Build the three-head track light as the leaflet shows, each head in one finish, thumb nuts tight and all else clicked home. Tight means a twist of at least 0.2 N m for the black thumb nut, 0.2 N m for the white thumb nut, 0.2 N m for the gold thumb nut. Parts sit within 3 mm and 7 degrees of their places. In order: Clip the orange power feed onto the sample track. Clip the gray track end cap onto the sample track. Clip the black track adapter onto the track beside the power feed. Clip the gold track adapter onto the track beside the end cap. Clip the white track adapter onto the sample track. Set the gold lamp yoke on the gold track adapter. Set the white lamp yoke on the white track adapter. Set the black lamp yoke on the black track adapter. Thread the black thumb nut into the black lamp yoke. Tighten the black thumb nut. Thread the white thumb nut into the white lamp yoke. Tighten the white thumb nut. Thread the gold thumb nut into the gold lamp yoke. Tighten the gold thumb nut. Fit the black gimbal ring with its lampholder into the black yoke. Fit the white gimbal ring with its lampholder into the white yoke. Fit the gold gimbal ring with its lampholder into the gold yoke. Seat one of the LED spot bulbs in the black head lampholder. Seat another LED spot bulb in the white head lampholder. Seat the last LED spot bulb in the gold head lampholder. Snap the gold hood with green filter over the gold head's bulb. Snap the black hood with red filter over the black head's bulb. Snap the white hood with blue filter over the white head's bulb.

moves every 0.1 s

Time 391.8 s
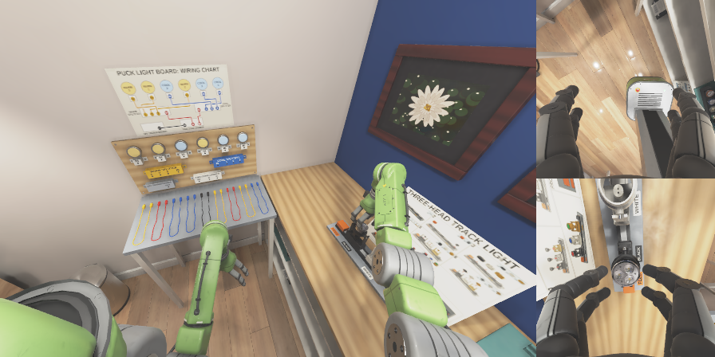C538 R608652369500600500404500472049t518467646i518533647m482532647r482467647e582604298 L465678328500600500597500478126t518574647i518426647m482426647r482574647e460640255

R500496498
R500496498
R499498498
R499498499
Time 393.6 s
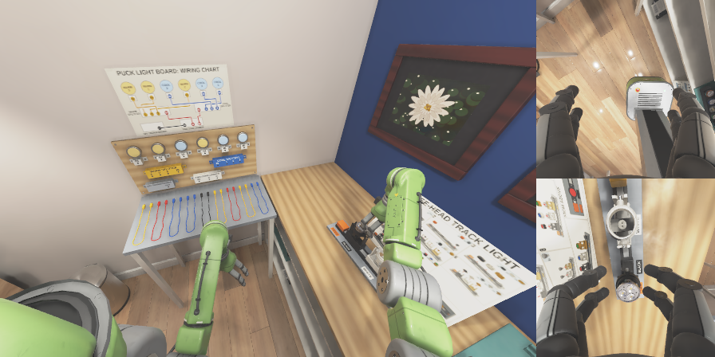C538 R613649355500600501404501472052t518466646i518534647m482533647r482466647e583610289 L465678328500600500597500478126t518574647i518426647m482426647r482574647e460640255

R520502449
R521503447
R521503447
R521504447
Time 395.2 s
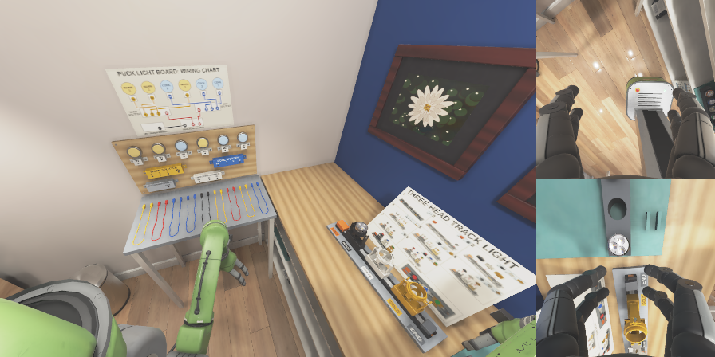C538 R648660269500600501404500471052t518466646i518534647m482533647r482466647e581621240 L466678329500600500597500478126t518574647i518426647m482426647r482574647e460641256

R519515449
R520515450
R519515450
R518514451
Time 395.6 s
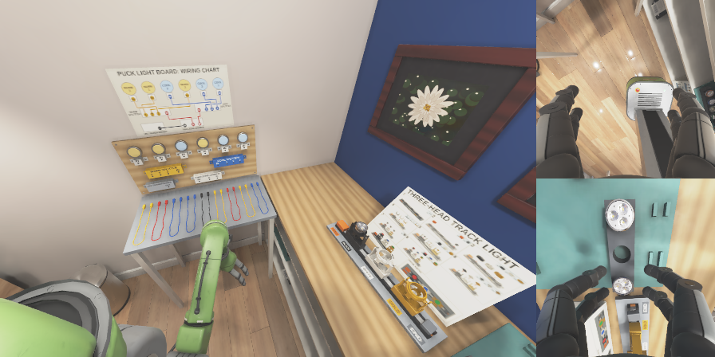C538 R656666249499600501405500470052t518466646i518534647m482533647r482466647e583624235 L465678329500600500597500478126t518574647i518426647m482426647r482574647e460641256

R518513453
R516513458499500499500
R512512466
R508510475
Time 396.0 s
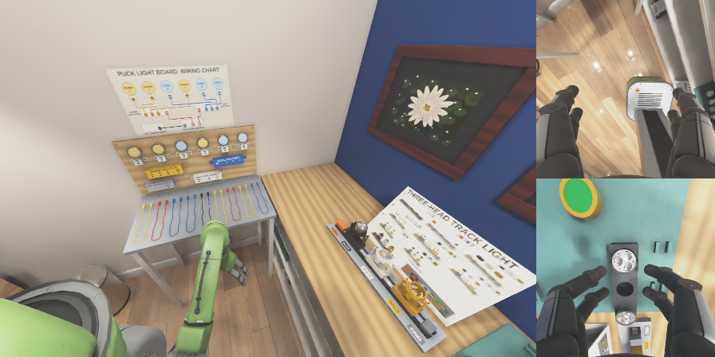C538 R662672233499600500405500470052t518466646i518534647m482533647r482466647e587626230 L465678329500600500597500478126t518574647i518426647m482426647r482574647e460641256

R506508482
R503505490
hold
hold
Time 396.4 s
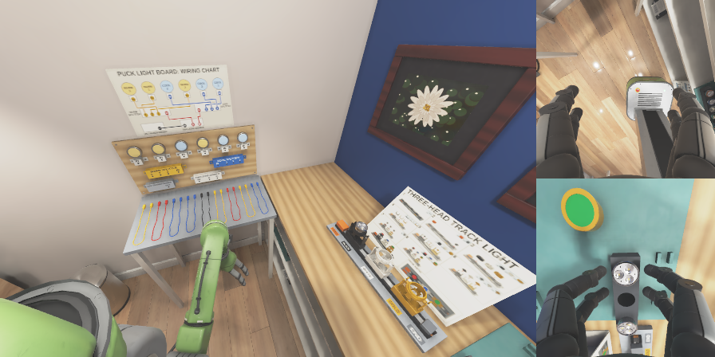C538 R664674229500600500405500470052t518466646i518534647m482533647r482466647e588627229 L465678329500600500597500478126t518574647i518426647m482426647r482574647e460641256

hold
hold
hold
R498499501
hold
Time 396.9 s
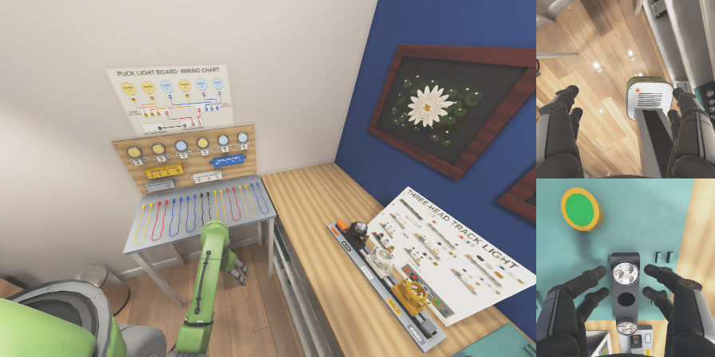C538 R664674229500600500405500470052t518466646i518534647m482533647r482466647e588627229 L465678329500600500597500478126t518574647i518426647m482426647r482574647e460641256

hold
hold
R499505500
R499511501
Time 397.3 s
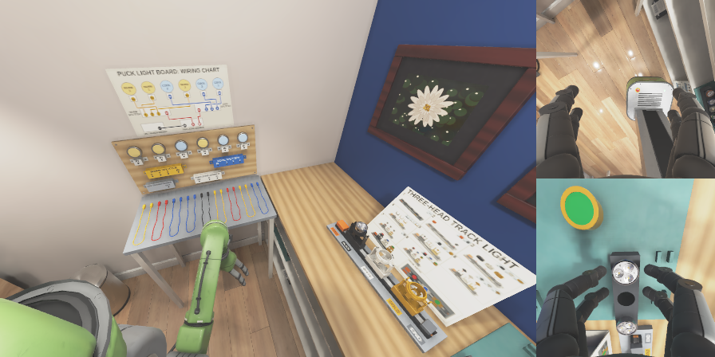C538 R664675230500600500405500470052t518466646i518534647m482533647r482466647e588627229 L466678329500600500597500478126t518574647i518426647m482426647r482574647e460641256

R499514501
R499513500
R499510499
R499506499
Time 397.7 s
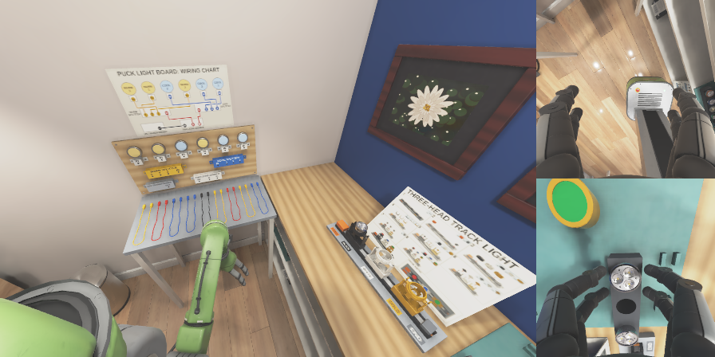C538 R663680230500600500405500470052t518466646i518534647m482533647r482466647e587630229 L465678329500600500597500478126t518574647i518426647m482426647r482574647e460641256

R499502499
R499500499
hold
hold
Rt500505500i500495500m500495500r500505500
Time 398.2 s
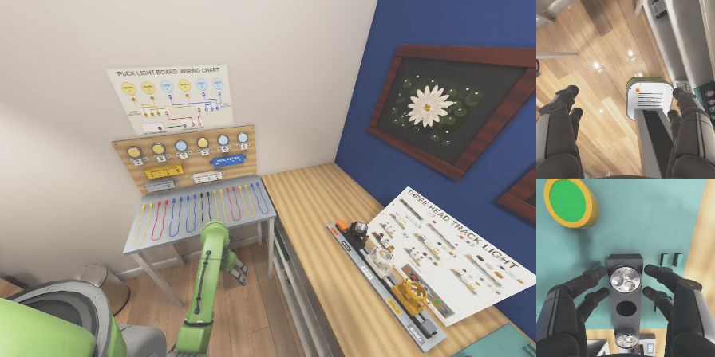C538 R663681230500600500405500470051t518466646i518534647m482533647r482466647e587630229 L465678329500600500597500478126t518574647i518426647m482426647r482574647e460641256

hold
Rt500505500i500495500m500495500r500505500
Rt500505500i500495500m500495500r500505500
Rt500505500i500495500m500495500r500505500
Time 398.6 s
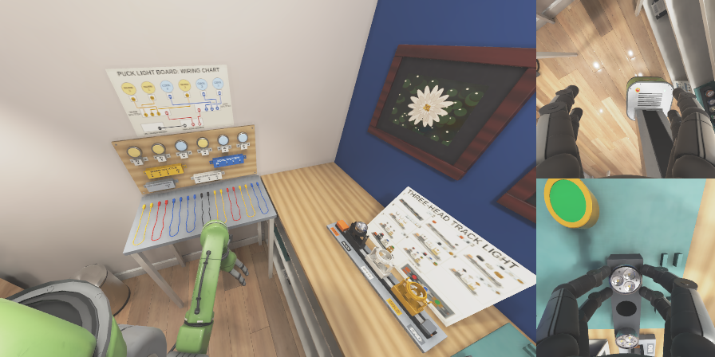C538 R663681230500600500405500470039t518473647i518528647m482527647r482473647e587630229 L465678329500600500597500478126t518574647i518426647m482426647r482574647e460641256

Rt500502500i500495500m500495500r500505500
Rt500499500i500499500m500495500r500505500
Rm500495500r500505500
Rt500504499i500494499m500496499r500505499
Rt500510498i500486496m500488496r500512496
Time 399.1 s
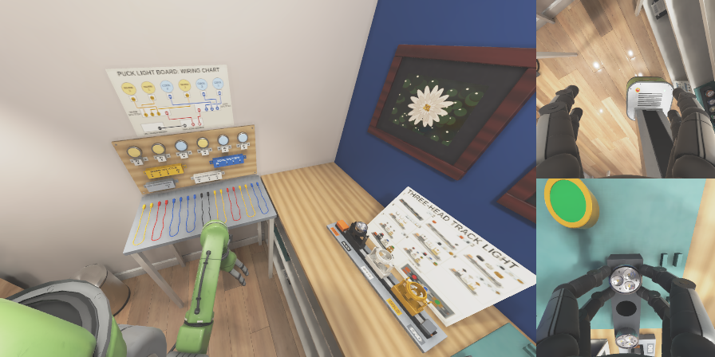C538 R664681230500600500405500470038t518473647i518526647m482524647r482476647e587630229 L466678329500600500597500478126t518574647i518426647m482426647r482574647e460641256

Rt500513496i500481494m500483494r500518493
hold
hold
Rr500516495
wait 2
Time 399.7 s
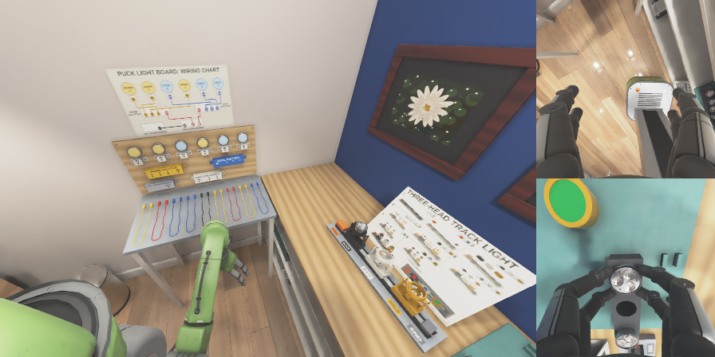C538 R663681230500600500405500470034t518475646i518525647m482522646r482478646e587630229 L465678329500600500597500478126t518574647i518426647m482426647r482574647e460641256

R499489500
R499478500
R497468502
R495465507
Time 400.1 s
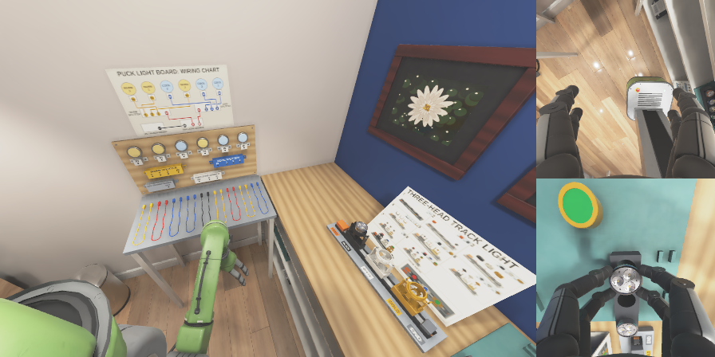C538 R663673230500600500405500470034t518475646i518525647m482522646r482478646e588627229 L465678329500600500597501478126t518574647i518426647m482426647r482574647e460641256

R492468519t500512496i500480493m500482493r500518493
R489473532t500514496i500478492m500479492r500520493
R487478543t500516495i500476491m500477491r500522491
R487480550500499501500m500478492
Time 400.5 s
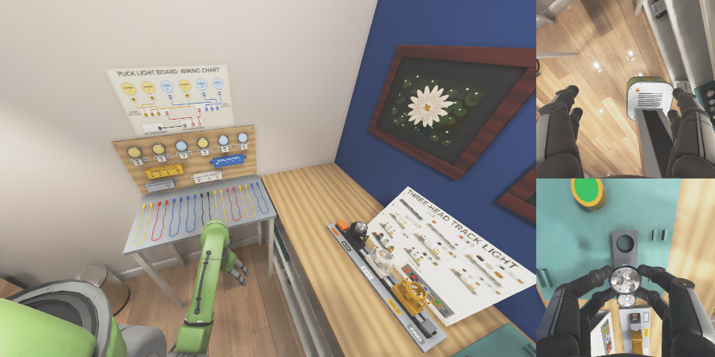C538 R660662243501600500405501470033t519475646i518524646m482522646r482478646e586622233 L466678329500600500597501478126t518574647i518426647m482426647r482574647e460641256

R487481552
R487481552r500522492
R486481552t500514496i500478492m500480493r500520493
R484480552t499515495i500476491m500478492r500522492
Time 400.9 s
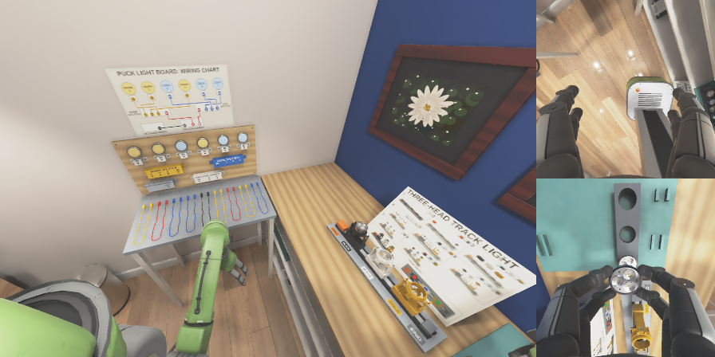C538 R654654265500600499405500469033t519476646i518525646m482522646r482478646e586617240 L465678329500600500597501478126t518574647i518426647m482426647r482574647e460641256

R482480551501499500500
R481481550t499513496i500479493m500481494r500519494
R480483550t500510497i500483495m500485495r500515495
R478486550t500512496i500481493m500482494r500518494
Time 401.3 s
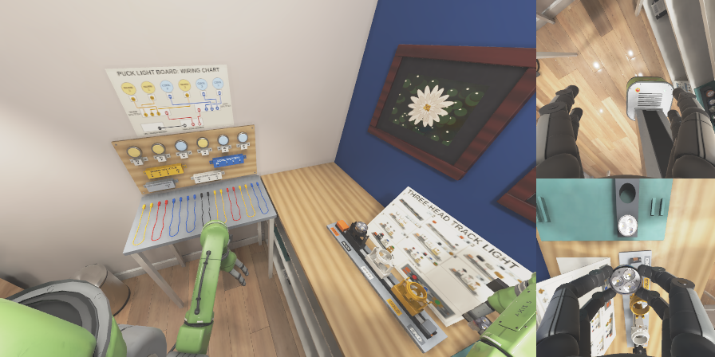C538 R647647287500600499405500469033t519475646i518525646m482522646r482478646e586612248 L466678329500600500597500478126t518574647i518426647m482426647r482574647e460641256

R476491550501499501500t500514496i500478493m500480493r500520493
R474495551t499515495i500477492m500479492r500521492
R473498550t499516495i500476491m500478492r500522492
R472498549
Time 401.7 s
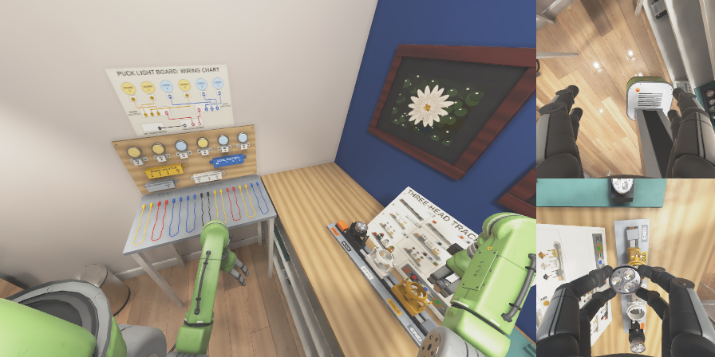C538 R637644308499600499405499468033t518475646i518524646m482522646r482478646e586609258 L465678329500600500597500478126t518574647i518426647m482426647r482574647e460641256

R471499549501499500500
R470499548
R471500546
R473502542
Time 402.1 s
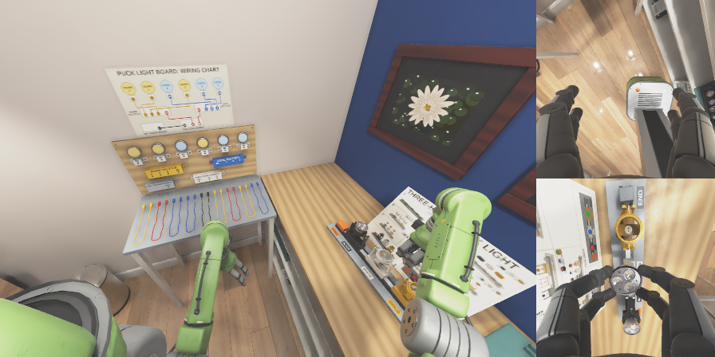C538 R625644329499600499406499467033t518475646i518524646m482522646r482478646e584609270 L465678328500600500597500478126t518574647i518426647m482426647r482574647e460641255

R480510532
R487517520
R493520509
R498518502
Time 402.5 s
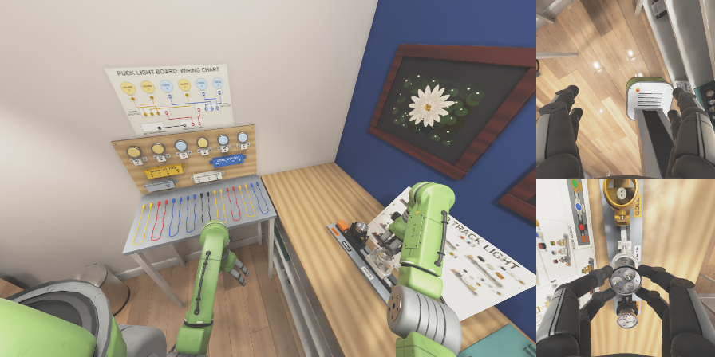C538 R618651339499600499406499467033t518475646i518524646m482522646r482478646e583614276 L466678328500600500597500478126t518574647i518426647m482426647r482574647e460640255

R500510499
hold
hold
hold
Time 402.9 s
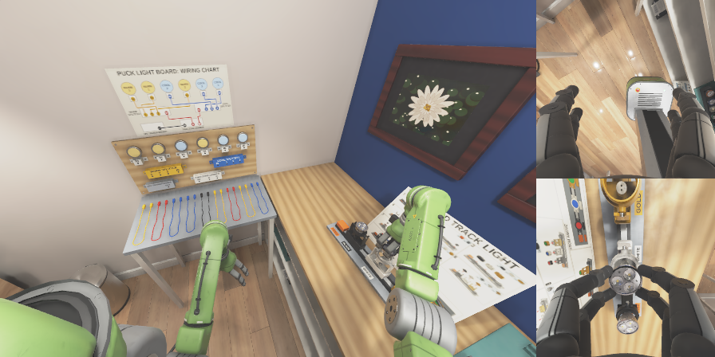C538 R619653339499600500406499467033t518475646i518524646m482522646r482478646e583616276 L465678328500600500597500478126t518574647i518426647m482426647r482574647e460641255

hold
hold
hold
R500499498
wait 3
R500502499
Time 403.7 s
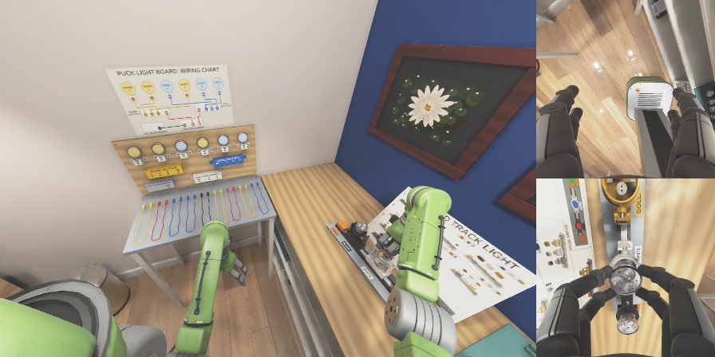C538 R619654339499600500406499467033t518475646i518524646m482522646r482478646e583616276 L465678328500600500597500478126t518574647i518426647m482426647r482574647e460641255

R500504499500500499500
R500506498
R499506498
R499506499
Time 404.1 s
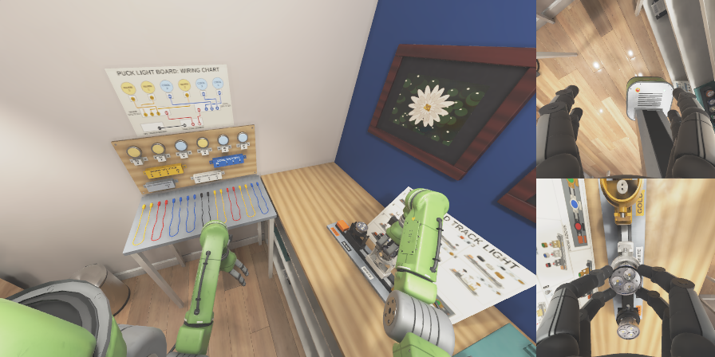C538 R619656339500600500406500467033t518475646i518524646m482522646r482478646e583618275 L465678328500600500597500478126t518574647i518426647m482426647r482574647e460641255

R499505499
R499504499
R499504499
R499505499
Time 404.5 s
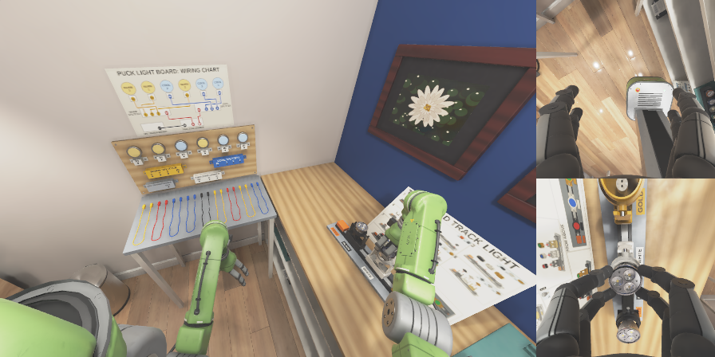C538 R619658339500600500406500467033t518475646i518524646m482522646r482478646e583620276 L466678328500600500597500478126t518574647i518426647m482426647r482574647e460641256

R500506499
hold
Re498493496
R499501498
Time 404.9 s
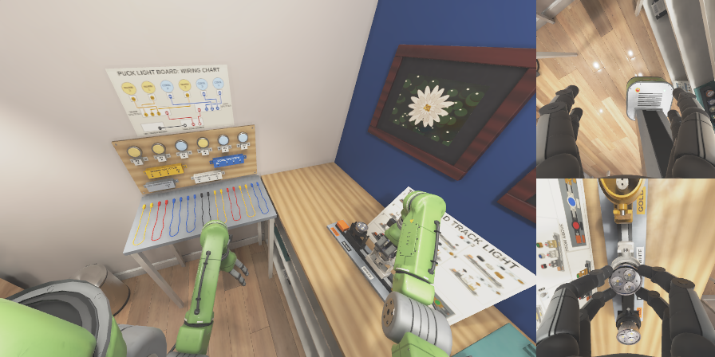C538 R619659340500600500406500467033t518476646i518524646m482522646r482478646e583619276 L466678329500600500597500478126t518574647i518426647m482426647r482574647e460641256

R499499498
hold
hold
hold
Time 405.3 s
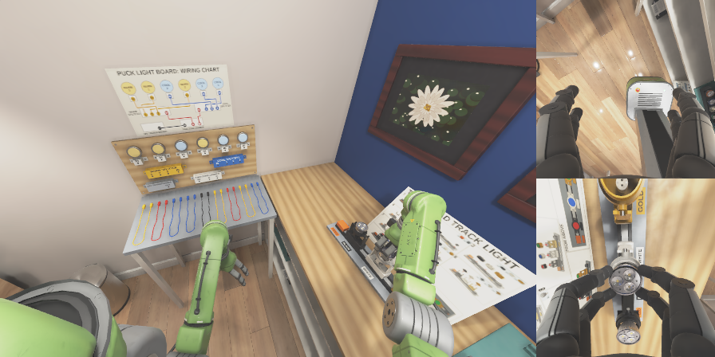C538 R619658339500600500406500467033t518475646i518524646m482522646r482478646e583619275 L466678328500600500597500478126t518574647i518426647m482426647r482574647e460641256

hold
Rt500508498i501488497m501489497r501511497
Rt500501500i500499500m500499500r500501500
Rt500499500i500501500m500501500r500499500
Rt500499500i500501500m500501500r500499500
Rt500498500i500501500m500502500r500498500
Rt500498500i500502500m500502500r500498500
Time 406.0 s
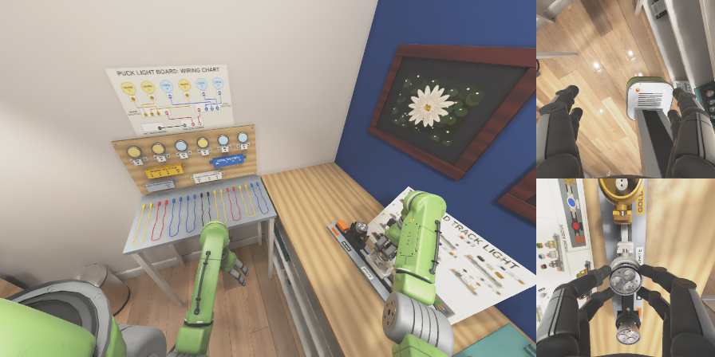C538 R619658339500600500406500467038t519473647i518527647m482524646r482475647e583619275 L466678328500600500597500478126t518574647i518426647m482426647r482574647e460641255

Rt500495500i500505500m500507500r500493500
Rm500506500
Rt500498500i500502500r500496500
hold
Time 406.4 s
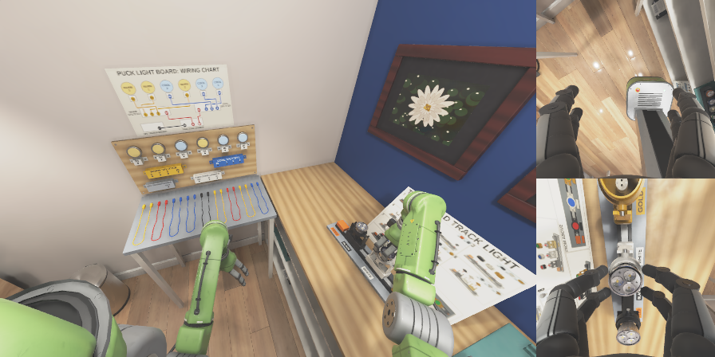C538 R619659339500600500406500467046t519468647i518531647m482530647r482469647e582619275 L465678328500600500597500478126t518574647i518426647m482426647r482574647e460641255

hold
hold
R500496499
R500491498
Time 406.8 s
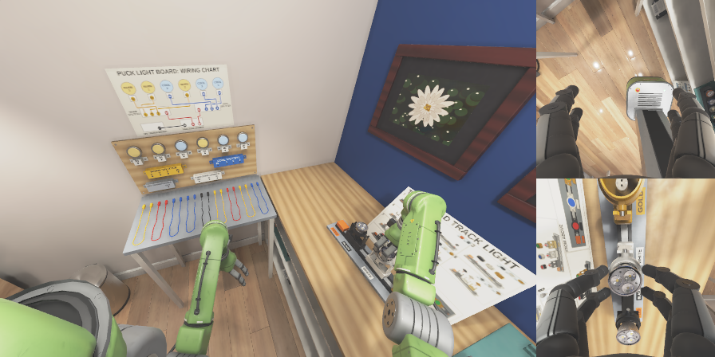C538 R619658339500600500406500467046t519469647i518531647m482531647r482469647e583619275 L465678328500600500597500478126t518574647i518426647m482426647r482574647e460641255

R500488498
R500487498
R500489498
hold
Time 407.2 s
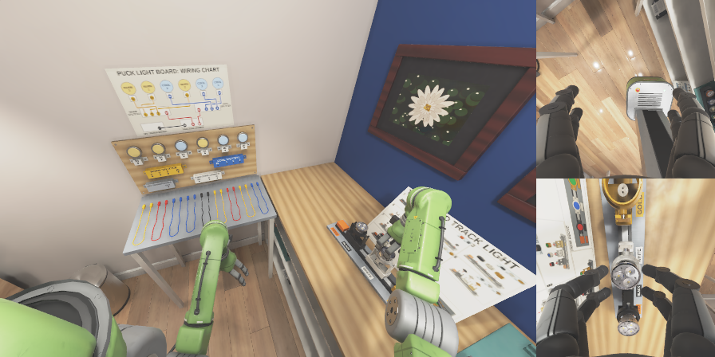C538 R619653339500600500406500467046t519469647i518531647m482531647r482469647e583616275 L465678328500600500597500478126t518574647i518426647m482426647r482574647e460641255

hold
hold
Rt500505500i500495500m500495500r500505500
R499499499
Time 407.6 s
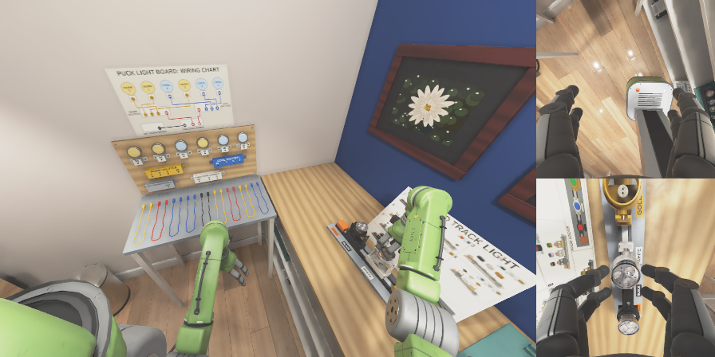C538 R619653339500600500406500467041t519471647i518529647m482529647r482471647e583615275 L465678328500600500597500478126t518574647i518426647m482426647r482574647e460641255

Rt500505500i500495500m500495500r500505500
Rt500505500i500495500m500495500r500505500
Rt500505500i500495500m500495500r500505500
Rt500505500i500495500m500495500r500505500
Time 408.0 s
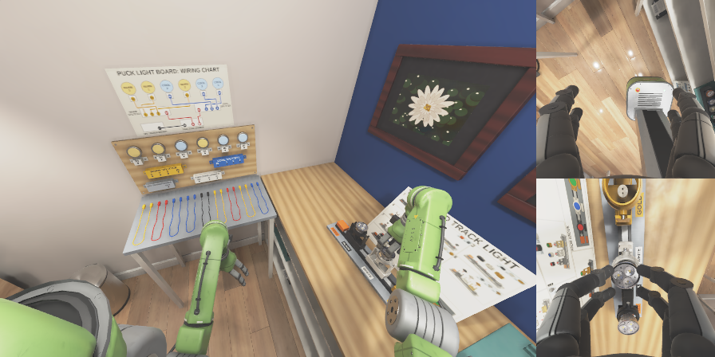C538 R619653339500600500406500467029t519478647i518523647m482523647r482477647e583615275 L465678328500600500597500478126t518574647i518426647m482426647r482574647e460641255

Rt500505500i500495500m500495500r500505500
Rt500505500i500495500m500495500r500505500
Rt500505500i500495500m500495500r500505500
Rt500505500i500495500m500495500r500505500
